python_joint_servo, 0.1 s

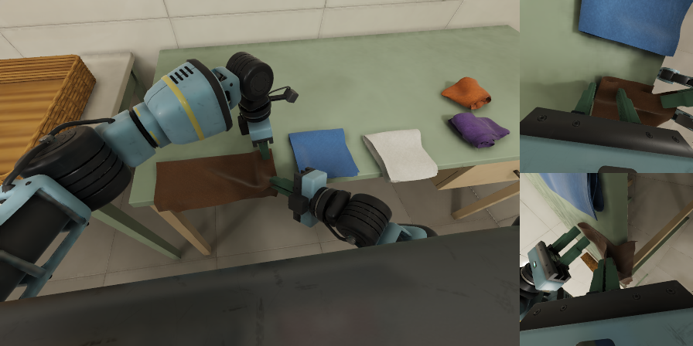R joints 25 30 -30 136 -162 51 -60, 430 -82 836, 69 58 -44, -55 3 -83, 2. L joints 100 -1 -77 64 75 -88 -27, 540 -71 831, -6 -14 -99, -100 -1 7, 38. Torso joints 391. Base. Head -8 58. Camera 188 -10 1280, 52 -7 -85, -14 -99 0
right.servo_j([0.436, 0.522, -0.532, 2.368, -2.825, 0.885, -1.047])
right.gripper.move(0.002)
left.servo_j([1.747, -0.014, -1.338, 1.122, 1.309, -1.542, -0.469])
left.gripper.move(0.038)
torso.move(0.391)
base.move(0.000, 0.000, 0.000)
head.move(-0.140, 1.014)

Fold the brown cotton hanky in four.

right.servo_j([0.435, 0.523, -0.531, 2.368, -2.826, 0.883, -1.048])
right.gripper.move(0.000)
left.servo_j([1.739, -0.022, -1.346, 1.108, 1.299, -1.535, -0.474])
head.move(-0.139, 1.012)
